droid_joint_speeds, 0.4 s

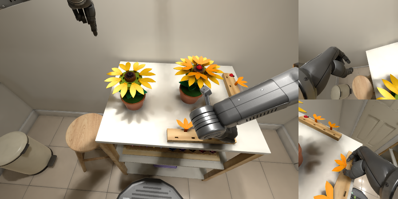R joints 108 28 -134 132 68 -94 -162, 356 -225 854, 30 1 -96, 5 -100 0, 16, tips 14 25 124, 15 69 126, 6 43 75, -10 40 66, -22 39 59. L joints 120 39 -108 80 78 -74 63, 622 263 1094, 0 0 -100, -94 -35 0, 8, tips 15 -31 125, 16 -63 126, 7 -44 74, -10 -41 66, -21 -39 59. Torso joints 276. Base. Head 5 49. Camera 96 7 1358, 61 5 -79, 8 -100 0

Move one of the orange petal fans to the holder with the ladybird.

[-0.06, -0.02, -0.03, -0.03, -0.05, 0.02, 0.03, 0.83, 0.000, 0.000, 0.000, 0.000, 0.000, 0.000, 0.000, 0.000, 0.000, 0.000, 0.000, 0.000, 0.000, 0.000, 0.000, 0.00, 0.00, 0.00, 0.00, 0.00, 0.00, 0.00, 0.92, 0.000, 0.000, 0.000, 0.000, 0.000, 0.000, 0.000, 0.000, 0.000, 0.000, 0.000, 0.000, 0.000, 0.000, 0.000, 0.000, 0.000, 0.000, 0.000, 0.00, 0.00]
